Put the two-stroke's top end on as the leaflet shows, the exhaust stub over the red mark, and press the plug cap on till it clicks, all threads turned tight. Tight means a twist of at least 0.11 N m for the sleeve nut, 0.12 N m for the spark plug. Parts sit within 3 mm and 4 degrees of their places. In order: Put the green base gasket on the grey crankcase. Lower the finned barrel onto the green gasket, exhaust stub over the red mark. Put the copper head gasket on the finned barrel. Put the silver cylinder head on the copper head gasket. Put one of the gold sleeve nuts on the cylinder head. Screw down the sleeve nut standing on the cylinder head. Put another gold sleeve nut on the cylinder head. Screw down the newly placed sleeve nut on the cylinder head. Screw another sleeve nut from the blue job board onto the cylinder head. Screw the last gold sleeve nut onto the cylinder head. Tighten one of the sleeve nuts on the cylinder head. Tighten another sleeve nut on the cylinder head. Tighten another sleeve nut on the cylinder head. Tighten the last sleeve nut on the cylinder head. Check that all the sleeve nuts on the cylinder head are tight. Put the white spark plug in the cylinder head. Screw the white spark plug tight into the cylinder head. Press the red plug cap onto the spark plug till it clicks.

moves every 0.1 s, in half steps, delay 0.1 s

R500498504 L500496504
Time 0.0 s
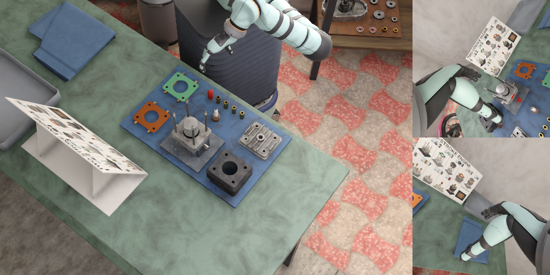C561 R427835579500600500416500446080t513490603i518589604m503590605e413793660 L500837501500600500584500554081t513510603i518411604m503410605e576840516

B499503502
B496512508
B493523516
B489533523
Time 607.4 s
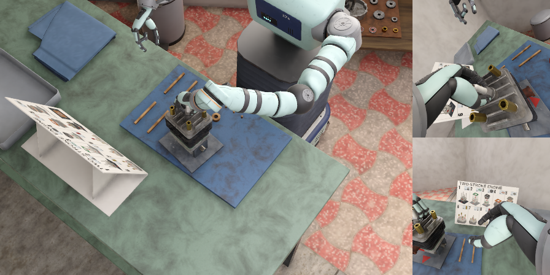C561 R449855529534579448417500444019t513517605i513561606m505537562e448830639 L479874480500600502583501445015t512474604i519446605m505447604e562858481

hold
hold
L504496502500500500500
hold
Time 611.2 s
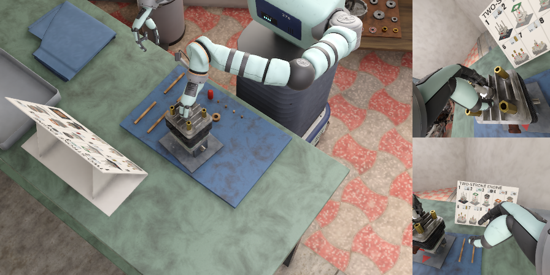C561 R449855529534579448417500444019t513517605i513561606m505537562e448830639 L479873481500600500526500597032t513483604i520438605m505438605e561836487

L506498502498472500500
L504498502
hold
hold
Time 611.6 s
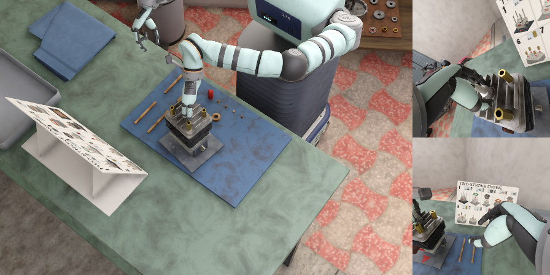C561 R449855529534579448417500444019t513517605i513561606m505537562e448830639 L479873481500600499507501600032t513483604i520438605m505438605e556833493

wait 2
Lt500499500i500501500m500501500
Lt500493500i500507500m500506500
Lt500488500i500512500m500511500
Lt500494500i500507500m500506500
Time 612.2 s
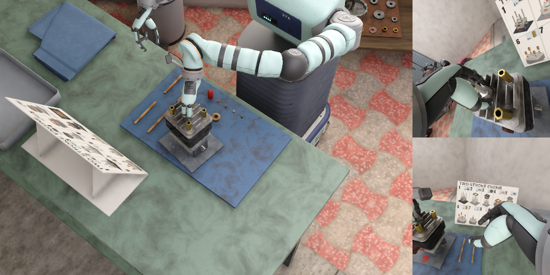C561 R449855529534579448417500444019t513517605i513561606m505537562e448830639 L479873481500600499508501600021t513477604i520444605m505444605e555833493

Lt501496499i500501499m500501499
Lt501492497i499503498m500502498
Lt502487496i499506498m500504498
L504496502500520500500t501492498i499504499m500503499
L504496500500546500500i499506499m500504499
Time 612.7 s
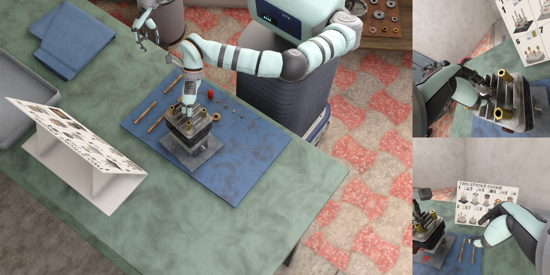C561 R449855529534579448417500444019t513517605i513561606m505537562e448830639 L479873481500600499508501600016t513473603i520445605m505445604e555833493

L504496500502572502500
L504496500502594500500
L504496502500604500500t501492498
L502496502500606502500t501490497i499507498m500505499
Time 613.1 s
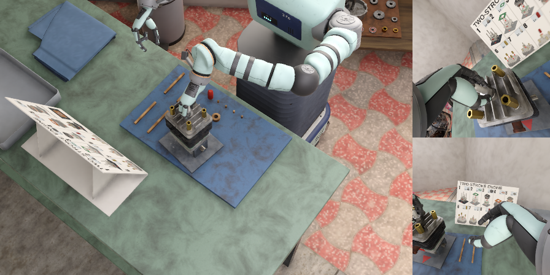C561 R449855529534579448417500444019t513517605i513561606m505537562e448830639 L479874481500600500565500576015t513473604i520445605m505446604e568844480

L502496502500608500500t501488496i499508497m500506498
L504496504500606500500
L502496504500606500500i499508498
L502496504500606500500t502488496
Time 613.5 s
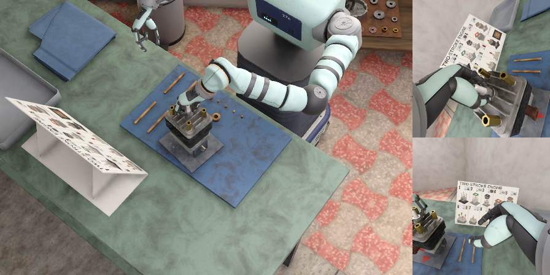C561 R449855529534579448417500444019t513517605i513561606m505537562e448830639 L479874480500600501599500515015t512473604i520445605m505446605e571853476

L504496504500590502500
L504496506498570502500
L504496506498542500500
hold
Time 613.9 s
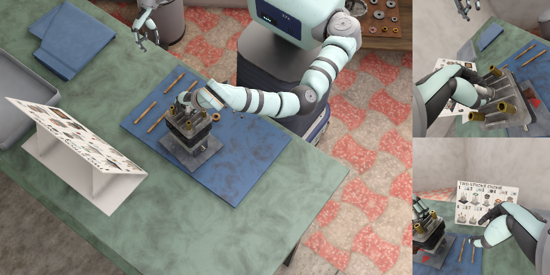C561 R449855529534579448417500444019t513517605i513561606m505537562e449830639 L479874480499600501584501446015t511474604i520446605m505446604e563857481

L504496506498504498500
hold
Lt504486496i499506498
L504496502500500500500
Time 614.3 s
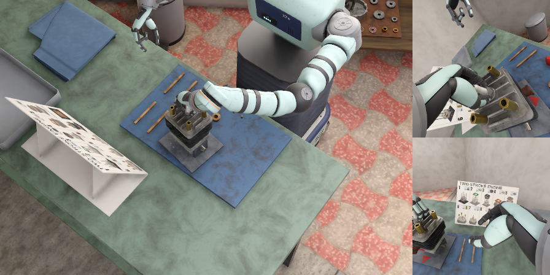C561 R449855529534579448417500444019t513517605i513561606m505537562e449830639 L479874480500600501582501443015t511474604i520447605m505447604e562857481

hold
hold
hold
L504496502500500500500
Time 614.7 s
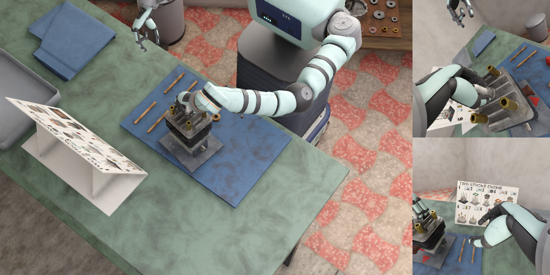C561 R449855529534579448417500444019t513517605i513561606m505537562e448830639 L479874480499600502582502443015t512474604i520446605m505447604e562857481

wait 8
Lt502491498i500505499m500504499
Lt501498500i500501500m500501500
Lt500501500i500499500m500499500
Lt500501500i499498500m500498500
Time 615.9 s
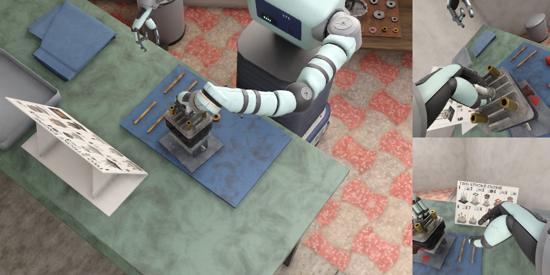C561 R449855529534579448417500444019t513517605i513561606m505537562e448830639 L479873480499600502582501443018t512475604i520445605m506446605e562857482

Lt500502500i500498500m500498500
Lt500502500i500497500m500497500
L504498500t501507500i500494500m500494500
hold
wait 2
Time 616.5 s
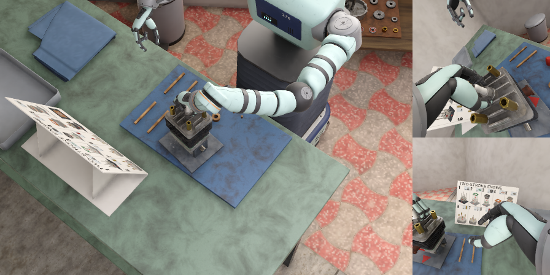C561 R449855529534579448417500444019t513517605i513561606m505537562e448830639 L479874480499600502582502443029t512481604i520439605m506440605e562857482

L504496502498492500500m500499500
L504496504498468498500
L506496504498442498500
L506496504500418500500
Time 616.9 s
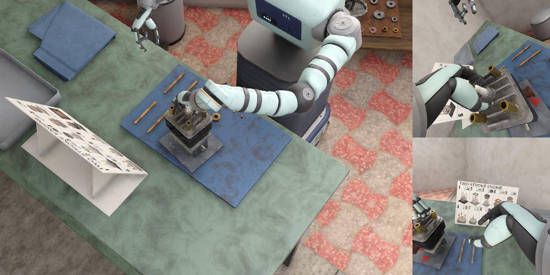C561 R449855529534579448417500444019t513517605i513561606m505537562e448830639 L478873480500600501588500453032t512483604i520438605m506438605e564857480

L504496502500402502500
L504496502500396502500
L502496502502394500500
L502496502502394500500
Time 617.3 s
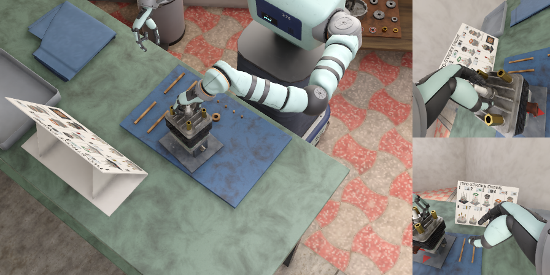C561 R449854529534579448417500444019t513517605i513561606m505537562e448830639 L479874481500600500595500531032t512483604i520438605m506438605e571848477

L502496504500394502500
L502496502500392500500
L502496502500398500500
L502496502500418500500
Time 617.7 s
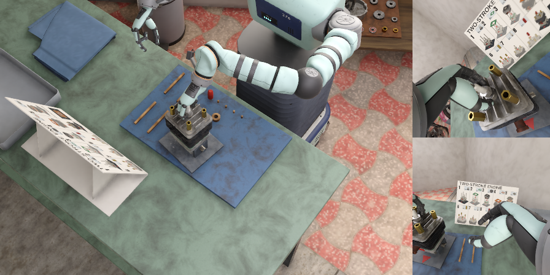C561 R449855529534579448417500444019t513517605i513561606m505537562e448830639 L479874481500600500551500586032t512483604i520438605m506438605e564838484

L504496502500440500500
L504496502500470500500
L504498500500492500500
hold
